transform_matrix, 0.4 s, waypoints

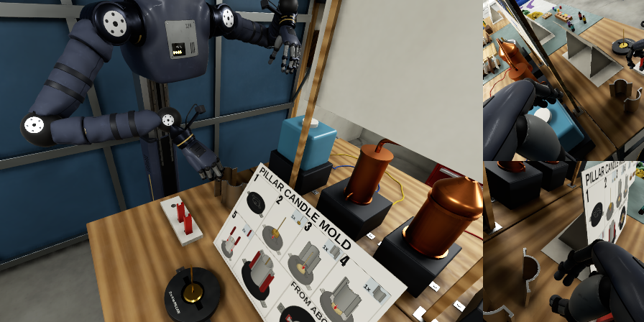R 407 -133 1016, 0 34 -94, 100 -2 0, 19, tips 15 30 124, 24 64 125, 6 64 125, -10 40 66, -21 39 59. L 360 241 1295, -13 -22 -97, -87 50 0, 96, tips 15 12 123, 21 -106 124, 4 -106 125, -13 -107 122, -28 -104 102. Base. Camera 860 -591 1511, -50 66 -56, 77 64 7
right matrix: 0.016 1.000 0.004 0.407 0.939 -0.016 0.342 -0.133 0.342 -0.002 -0.940 1.016; gripper: 0.019; thumb: 0.015 0.030 0.124; index: 0.024 0.064 0.125; middle: 0.006 0.064 0.125; ring: -0.010 0.040 0.066; little: -0.021 0.039 0.059
left matrix: -0.481 -0.867 -0.129 0.360 -0.838 0.497 -0.224 0.241 0.258 0.000 -0.966 1.295; gripper: 0.096; thumb: 0.015 0.012 0.123; index: 0.021 -0.106 0.124; middle: 0.004 -0.106 0.125; ring: -0.013 -0.107 0.122; little: -0.028 -0.104 0.102
base: 0.000 0.000 0.000

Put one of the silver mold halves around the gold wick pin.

right matrix: 0.014 1.000 0.001 0.352 0.940 -0.014 0.342 -0.039 0.342 -0.004 -0.940 0.992; gripper: 0.020; thumb: 0.015 0.029 0.124; ring: -0.010 0.041 0.066
